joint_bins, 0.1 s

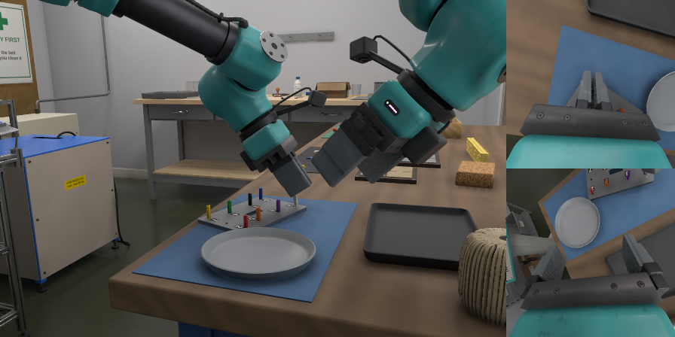R joints -4 48 71 25 68 89, 703 -133 113, -13 67 -73, 98 -1 -18, 94. L joints -13 63 58 13 44 -64, 823 15 44, 23 -52 -82, -92 -39 -1, 4. Camera 249 -349 224, 77 60 -22, 62 -79 -2

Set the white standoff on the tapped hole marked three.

128 128 128 128 128 128 255 127 130 123 124 136 127 0
